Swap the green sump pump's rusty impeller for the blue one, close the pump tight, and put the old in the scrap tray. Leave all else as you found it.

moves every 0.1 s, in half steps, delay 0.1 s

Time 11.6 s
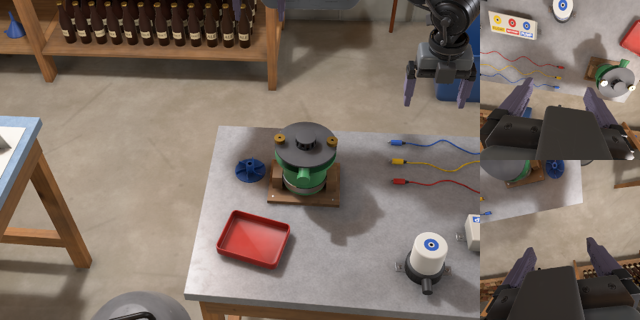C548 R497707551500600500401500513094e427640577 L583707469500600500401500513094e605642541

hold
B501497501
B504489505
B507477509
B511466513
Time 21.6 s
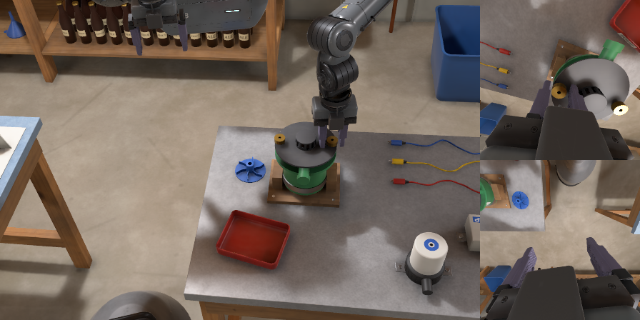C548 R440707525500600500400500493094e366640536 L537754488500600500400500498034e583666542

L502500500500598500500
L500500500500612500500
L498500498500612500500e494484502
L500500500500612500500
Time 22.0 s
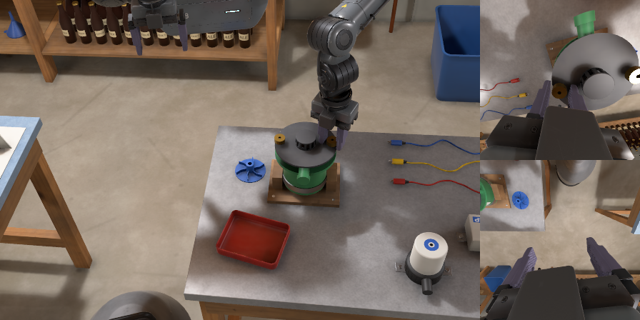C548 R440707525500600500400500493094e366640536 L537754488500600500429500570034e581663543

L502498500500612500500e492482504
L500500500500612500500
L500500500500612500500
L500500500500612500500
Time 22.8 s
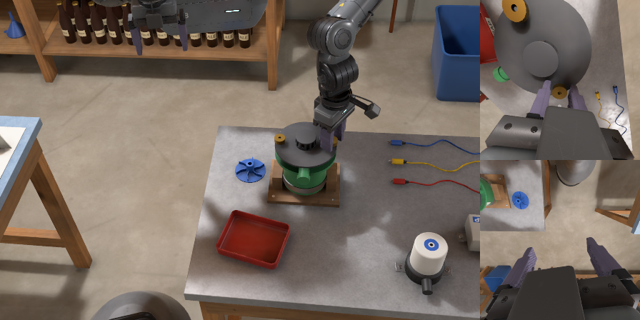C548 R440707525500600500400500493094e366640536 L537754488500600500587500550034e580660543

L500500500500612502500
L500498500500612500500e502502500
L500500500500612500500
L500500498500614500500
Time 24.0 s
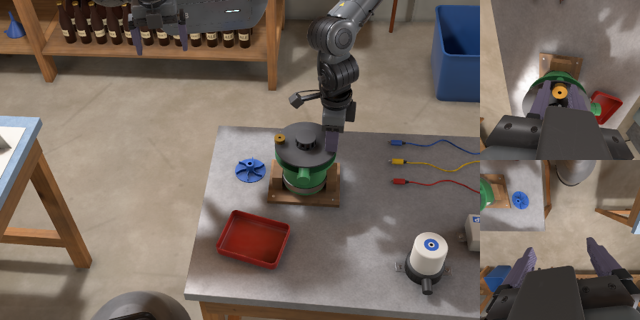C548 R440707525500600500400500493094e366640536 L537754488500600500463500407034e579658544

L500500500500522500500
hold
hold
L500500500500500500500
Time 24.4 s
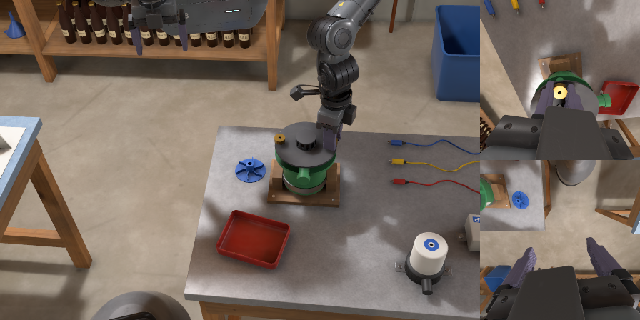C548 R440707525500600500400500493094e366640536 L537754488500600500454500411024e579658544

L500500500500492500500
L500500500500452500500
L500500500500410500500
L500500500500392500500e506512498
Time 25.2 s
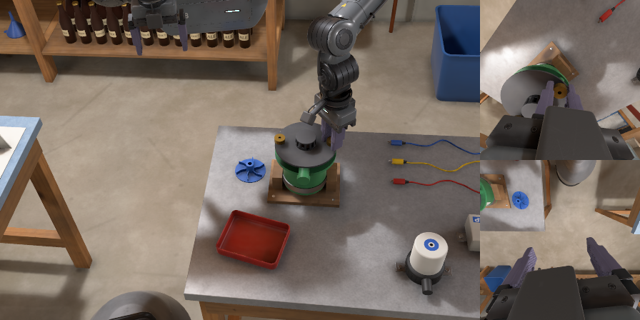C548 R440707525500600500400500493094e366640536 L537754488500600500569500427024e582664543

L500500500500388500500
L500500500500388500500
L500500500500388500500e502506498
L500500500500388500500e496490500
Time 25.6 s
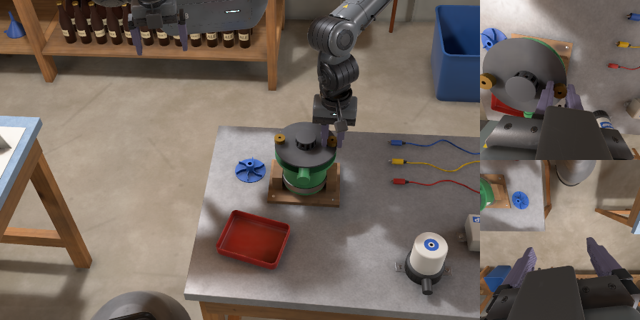C548 R440707525500600500400500493094e366640536 L537754488500600500599500516024e583666543

L500500500500386500500
L500500500500386500500e504508500
L498500500500388500500e498494502
L498500500500388500500e496490502
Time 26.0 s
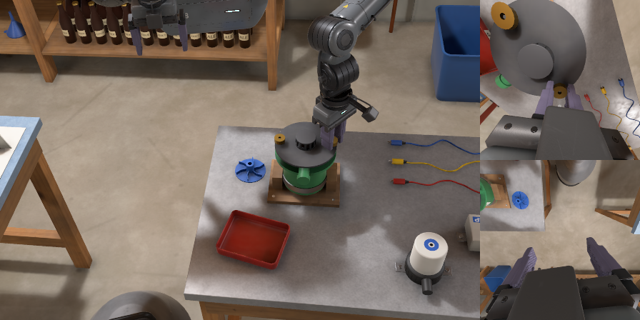C548 R440707525500600500400500493094e366640536 L537754488500600500560500580024e583665543

L498500500500388500500
L498500500500388500500e502502500
L498500500500388500500e498492502
L498500500500388500500
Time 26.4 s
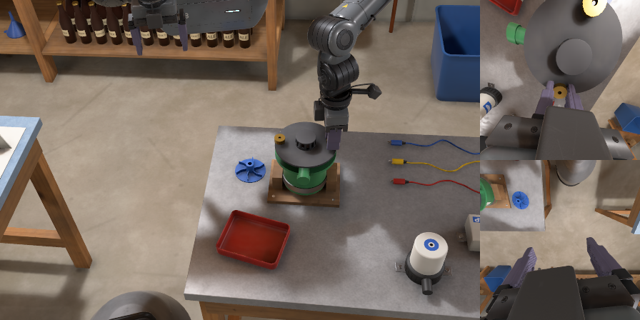C548 R440707525500600500400500493094e366640536 L537754488500600500479500598024e582665543

L498500500500388500500e504508500
L498500500500386500500e498492502
L498500500500386500500
L498500500500388500500e504506500
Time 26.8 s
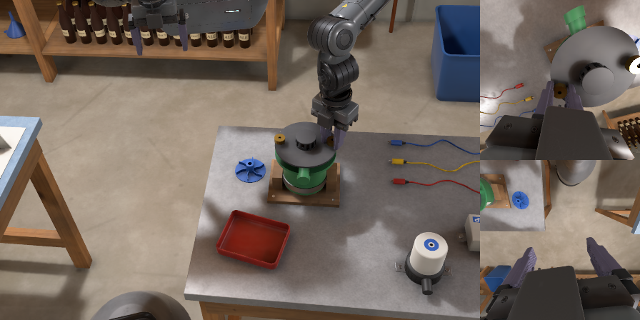C548 R440707525500600500400500493094e366640536 L537754488500600500412500547024e582665543

L500500500500396500510
L500500500500434500500
hold
hold
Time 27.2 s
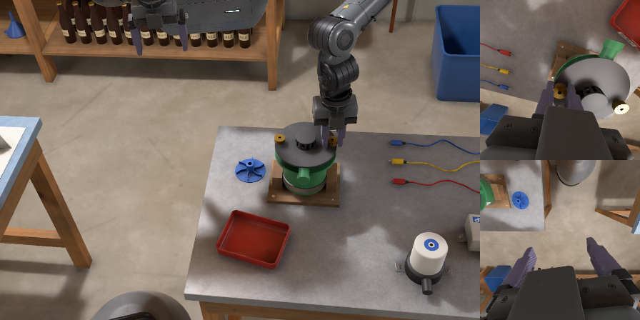C548 R440707525500600500400500493094e366640536 L537754488500600500400500498024e583667542

L500500500500500500500
L500500500
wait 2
L500500500500548500500e496490502
L500500500500596500500
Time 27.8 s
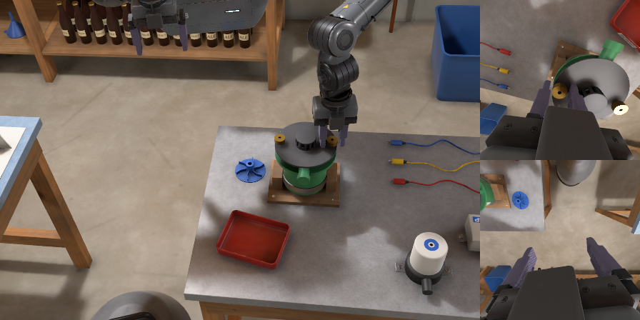C548 R440707525500600500400500493094e366640536 L537754488500600500401500513034e583666543

L500500500500612500500e494484502
L500500500500612500500
L498498500500612500500
L500500500500612500500e492484504
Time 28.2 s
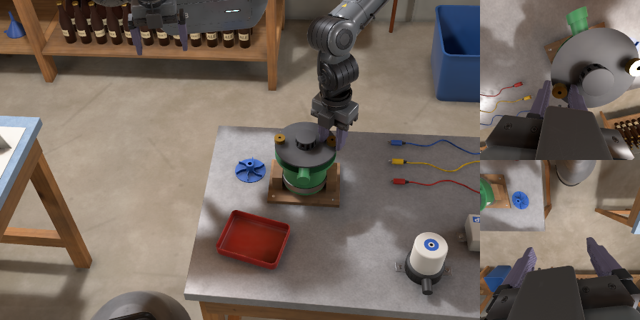C548 R440707525500600500400500493094e366640536 L537754488500600500437500577034e582663543

L500500500500614500500
L500500500500614500500e490482503
L500500500500612500500
L500500500500612500500e500498500
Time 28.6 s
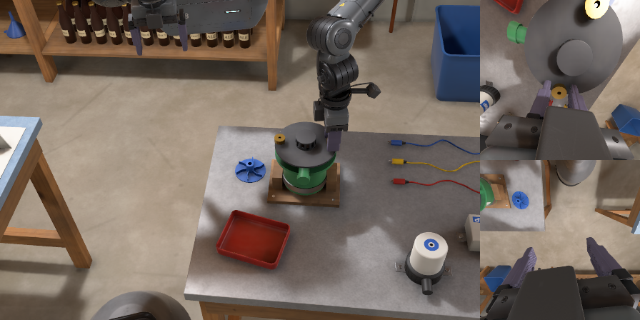C548 R440707525500600500400500493094e366640536 L537754488500600500519500598034e580659544

L500500500500612502500
L500500498500612502500
L500500498500612500500e502504500
L500500500500612500500
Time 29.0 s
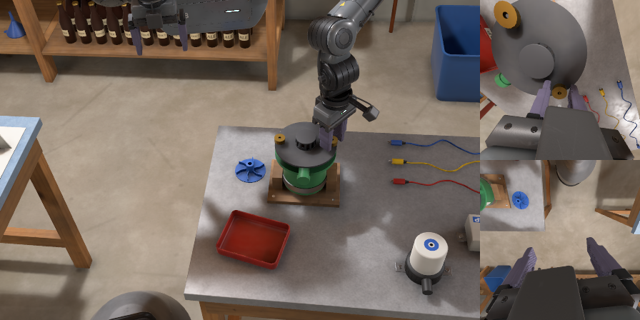C548 R440707525500600500400500493094e366640536 L537754488500600500587500549034e580660544

L500500500500612500500
L500498500498612500500e500500500
L500500500500612500500
L500500500500614500500
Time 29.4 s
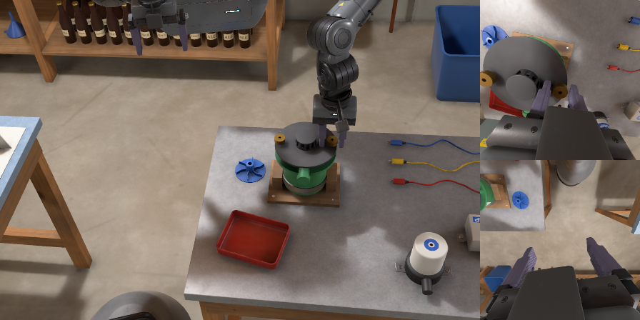C548 R440707525500600500400500493094e366640536 L537754488500600500594500466034e579659544

L500500500500614500500e504506500
L502500502500612500500
L500500500500612502500
L500500500500612500500e502502500
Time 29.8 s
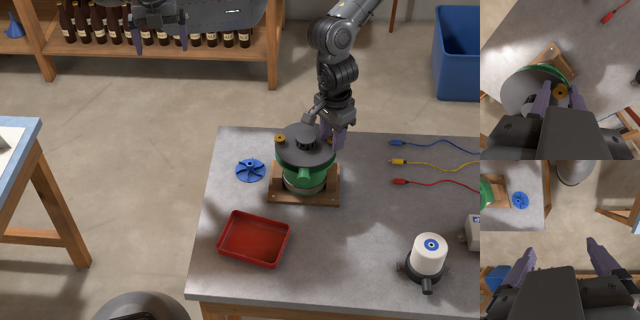C548 R440707525500600500400500493094e366640536 L537754488500600500535500406034e580659544

L500500500500612500500
L500500500500604500466
L500500498500564500500
L500500500500522500500
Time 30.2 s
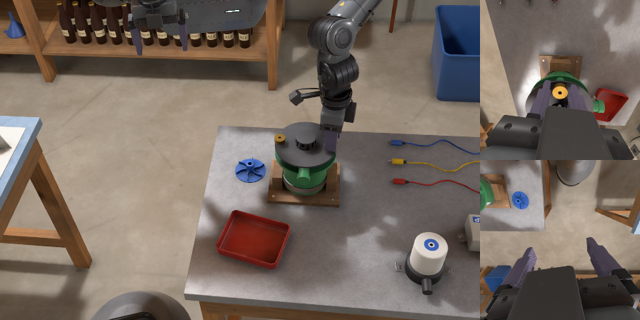C548 R440707525500600500400500493094e366640536 L537754488500600500458500409034e579659544

hold
hold
hold
L500500500500492500500
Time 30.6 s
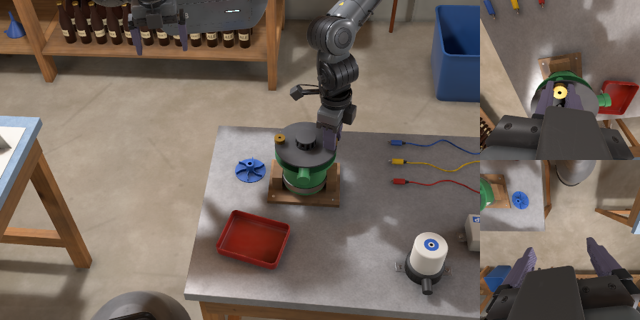C548 R440707525500600500400500493094e366640536 L537754488500600500454500411024e579659544

L500500500500452500500
L500500500500408500500
L500500500500390500500
L500500500500388500500e506512498
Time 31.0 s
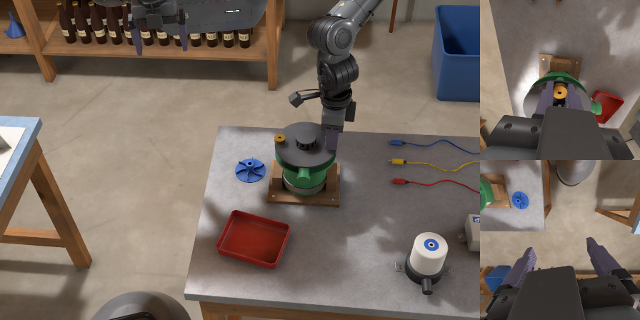C548 R440707525500600500400500493094e366640536 L537754488500600500500500400024e581662543

L500500500500388500500
L500500500500388500500
L500500500500388500500
L500500500500388500500e504510498
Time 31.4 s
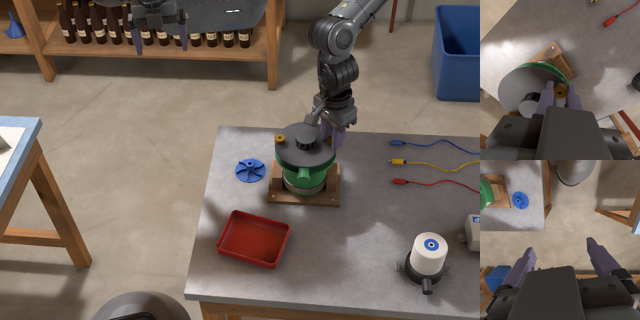C548 R440707525500600500400500493094e366640536 L537754488500600500576500435024e582665543

L500500502500388500500e498498500
L500500502500388500500e496492502
L500500502500386500500
L498500502500386500500e502508498
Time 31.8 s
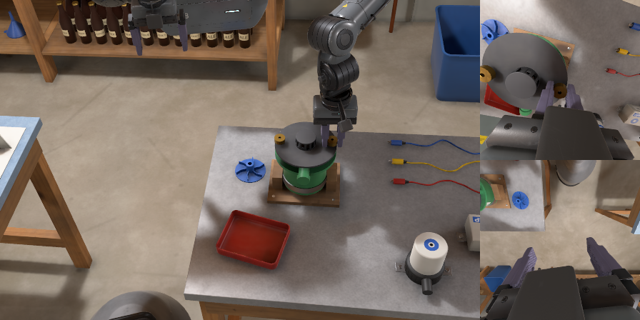C548 R440707524500600500400500493094e366640536 L537754488500600500599500516024e583665543

L498500502500388500500e496492500
L498500500500388500500
L498500500500388500500e502506498
L498500500500388500500e500502500
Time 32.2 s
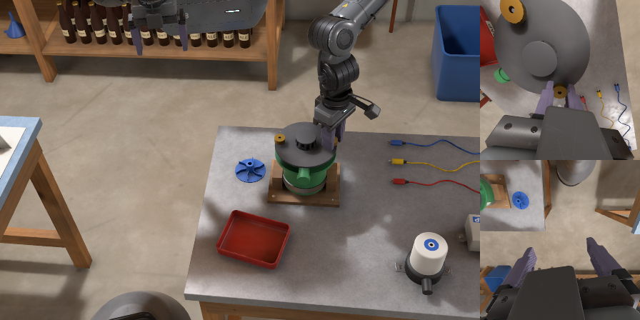C548 R440707525500600500400500493094e366640536 L537754488500600500552500586024e583666543

L498500500500386500500e496492500
L498500500500388500500
L498500500500388500500e502508498
L498500500500388500500e496494500
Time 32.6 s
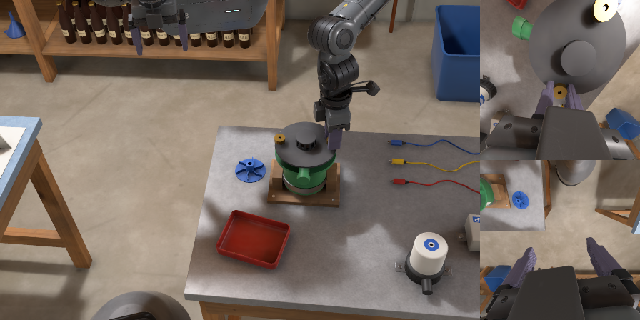C548 R440707525500600500400500493094e366640536 L537754488500600500468500595024e583666543

L498500500500386500500e496492500
L498500500500386500500
L498500500500388500500e504510498
L498500500500396500510e496490502
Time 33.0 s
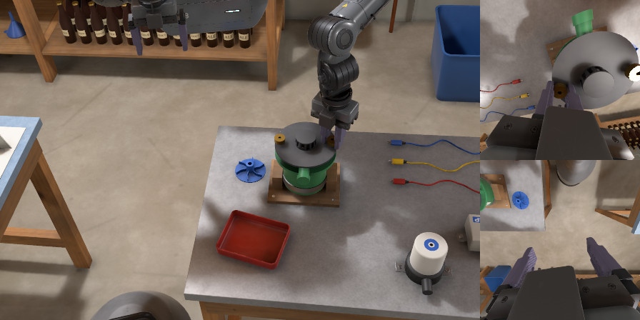C548 R440707525500600500400500493094e366640536 L537753488500600500407500537024e583666543

L498500500500434500500
hold
hold
L502500500500500500500
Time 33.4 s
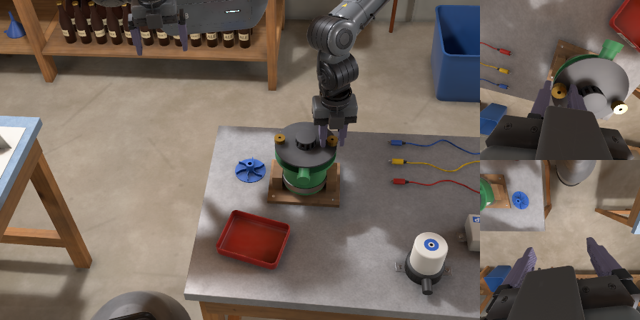C548 R440707525500600500400500493094e366640536 L536753488500600500400500498034e582665543

hold
hold
hold
L500500500500548500500
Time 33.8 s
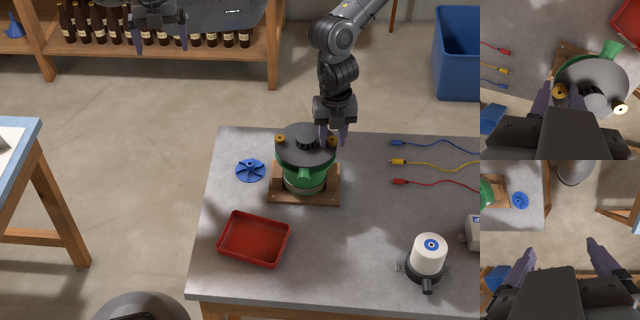C548 R440707525500600500400500493094e366640536 L537753488500600500400500498034e582665543

L500500500500596500500e492484502
L500500500500612500500
L500500500500614500500e492482502
L500500500500612500500
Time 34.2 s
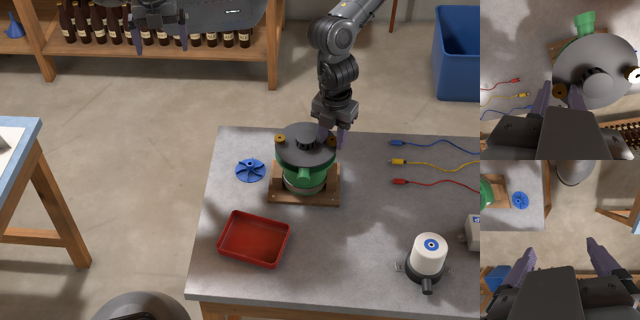C548 R440707525500600500400500493094e366640536 L537754488500600500429500570034e581661543

L500498500500612500500e490482503
L500500500500612500500
L500500500500612500500e502504500
L500500500500612500500
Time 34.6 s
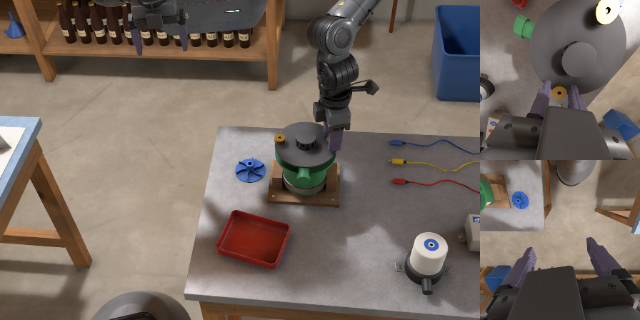C548 R440707525500600500400500493094e366640536 L537753488500600500507500600034e580659544

L500500498500612500500
L500500500500614500500e502502500
L500500500500614502500
L500500500500612500500
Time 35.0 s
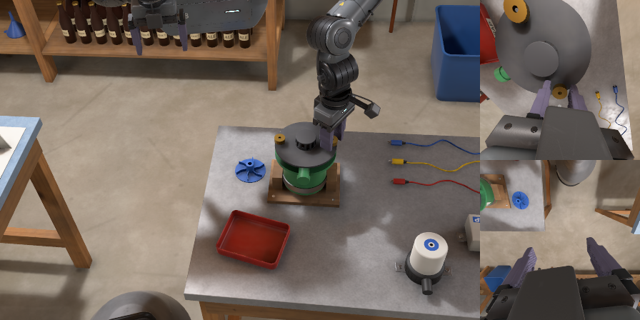C548 R440707525500600500400500493094e366640536 L537754488500600500581500558034e580660544

L500500500500612500500e500500500
L500500500500612500500
L502500500500612500500e502502500
L500498500500612500500
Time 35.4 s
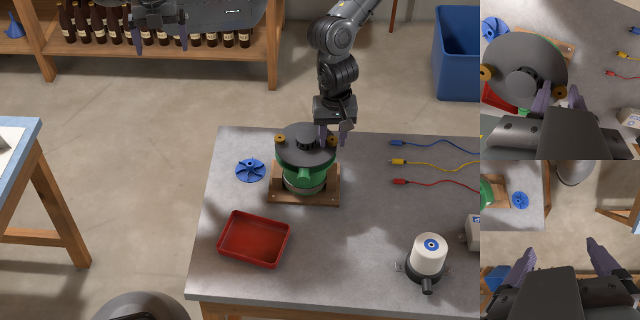C548 R440707525500600500400500493094e366640536 L537753488500600500597500476034e580659544

L500500500500612502500
L500500500500614502500e500500502
L500500500500614500500e504508500
L500500500500612500500
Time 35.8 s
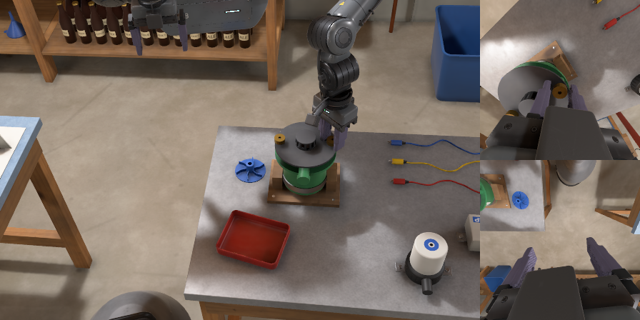C548 R440707525500600500400500493094e366640536 L537753488500600500544500410034e580659544

L500500500500612500500e500500500
L500500500500612500500
L500500500500604500466
L500500498500564500500
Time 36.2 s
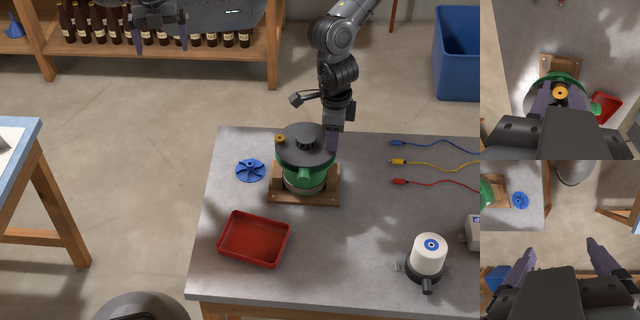C548 R440707525500600500400500493094e366640536 L537753488500600500463500407034e579658544

L500500500500522500500
hold
hold
hold
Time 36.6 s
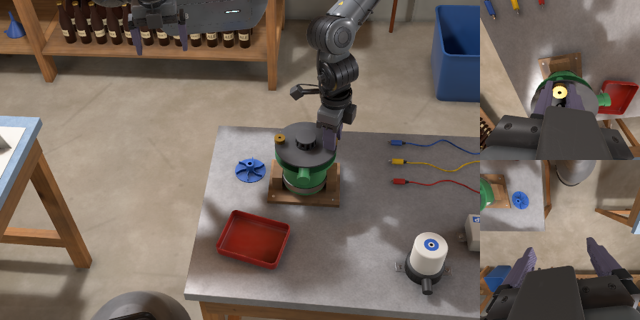C548 R440707525500600500400500493094e366640536 L537753488500600500454500411024e579658544

L500500500500492500500
L500500500500452500500
L500500500500408500500
L500500500500390500500
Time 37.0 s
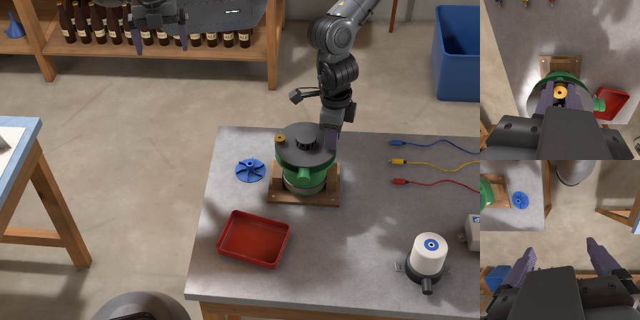C548 R440707525500600500400500493094e366640536 L537753488500600500489500401024e580660544

L500500500500388500500
L500500500500388500500
L500500500500388500500e506512498
L500500500500388500500
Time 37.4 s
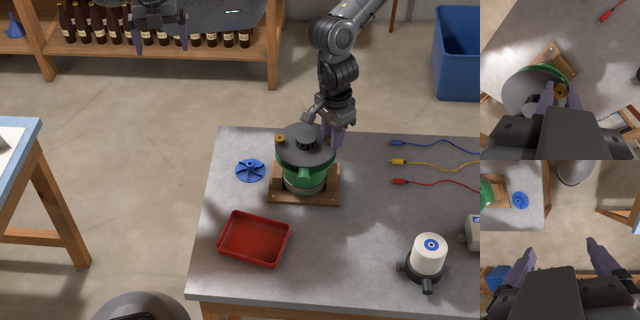C548 R440707525500600500400500493094e366640536 L537753488500600500568500427024e582664543

L500500500500388500500
L500500500500388500500e500498500
L500500500500386500500e496490502
L500500500500386500500
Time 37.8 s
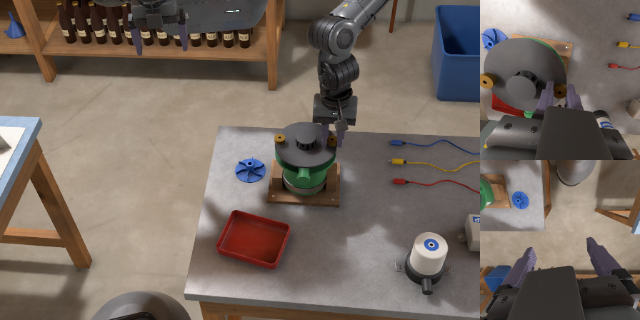C548 R440707525500600500400500493094e366640536 L537753488500600500600500505024e582665543

L500500500500388500500e500504498
L500500500500388500500e496490500
L500500500500388500500
L498500500500388500500e502508498
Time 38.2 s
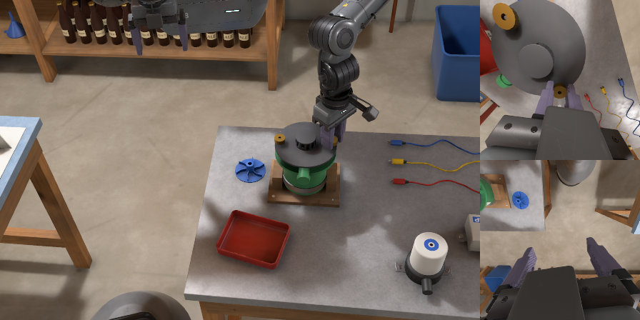C548 R440707525500600500400500493094e366640536 L537753488500600500561500579024e583665543

L498500500500386500500e496494500
L498500500500388500500
L498500500500388500500e500504498
L498500500500386500500e498498500
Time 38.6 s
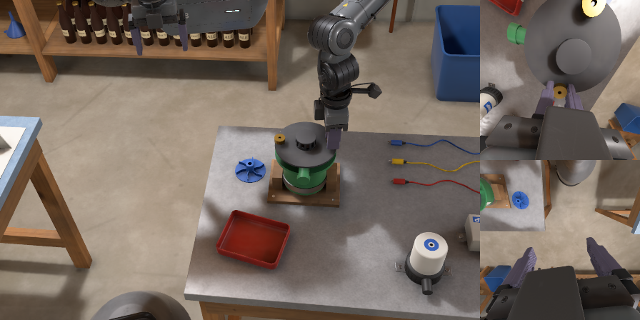C548 R440707525500600500400500493094e366640536 L537753488500600500479500598024e583665543

L498500500500386500500e496492500
L498500500500388500500
L498500500500388500500e504510498
L498500500500388500500e498496500
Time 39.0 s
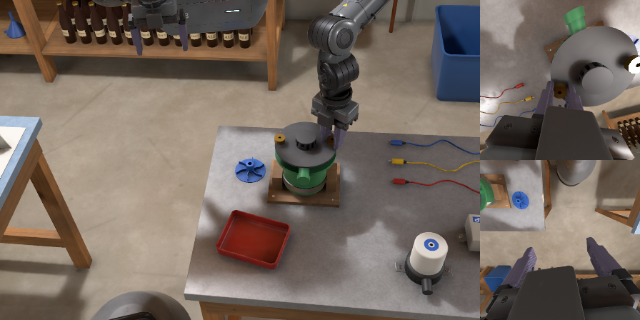C548 R440707525500600500400500493094e366640536 L537753488500600500412500547024e583666543

L500500500500394500510e496492500
L500500500500436500500
L500500500500478500500
hold
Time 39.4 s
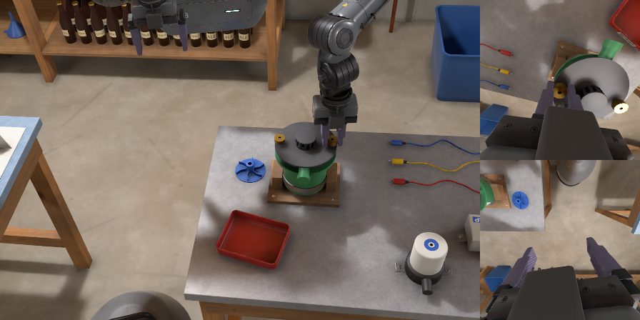C548 R440707525500600500400500493094e366640536 L537753488500600500400500498025e582665543

hold
hold
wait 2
L500500500500548500500
L500500500500596500500e492486502
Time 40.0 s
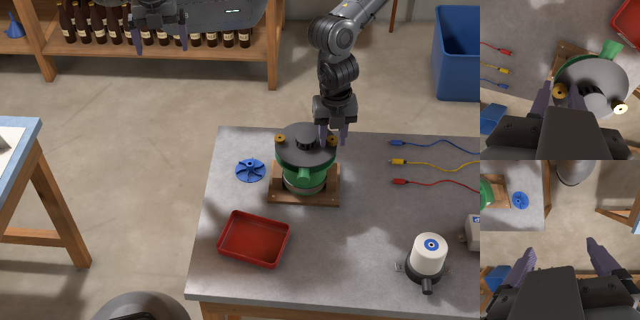C548 R440707525500600500400500493094e366640536 L537753488500600500403500523034e582665543

L500500500500612500500
L500500500500612500500e492482502
L500500500500612500500
L500500500500612500500e490484503
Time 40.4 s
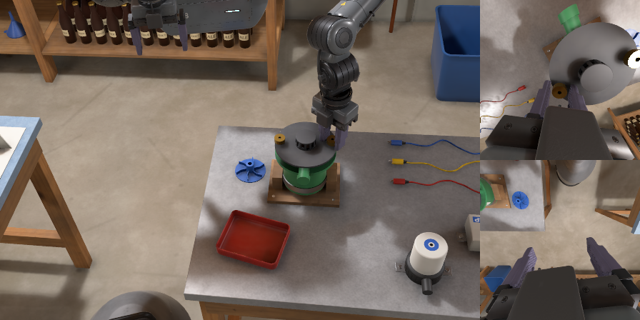C548 R440707525500600500400500493094e366640536 L537753488500600500445500584034e581661544

L500500500500612500500
L500500500500612500500e498498500
L500500500500614500500
L500500500500614500500
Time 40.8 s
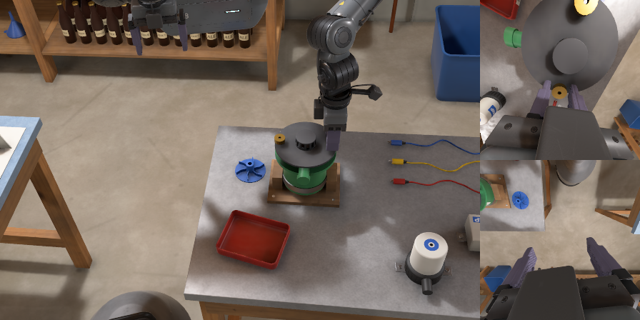C548 R440707525500600500400500493094e366640536 L537753488500600500539500592034e580659544

L500500498500612500500e502504498
L500500500500612500500
L500500500500612500500
L500500500500612500500e502504500
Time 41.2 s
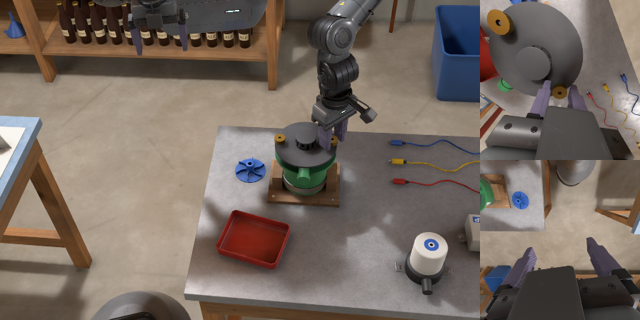C548 R440707525500600500400500493094e366640536 L537753488500600500592500540034e579659544

L500500500500612500500
L500500500500612500500
L500500500500612500500e502502500
L500500500500612502500
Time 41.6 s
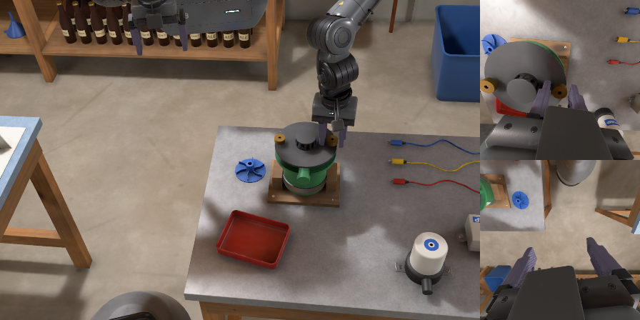C548 R440707525500600500400500493094e366640536 L537753488500600500590500456034e580659544

L500500500500614502500
L500498500500614500500e500502498
L500500500500612500500
L500502500500612500500
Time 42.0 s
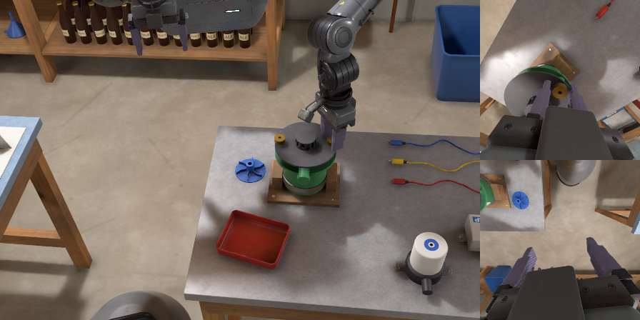C548 R440707525500600500400500493094e366640536 L537753488500600500524500403034e580659544

L500500500500612500500e500504498
L500500500500604500466
L500500500500564500500
L500498500500522500500
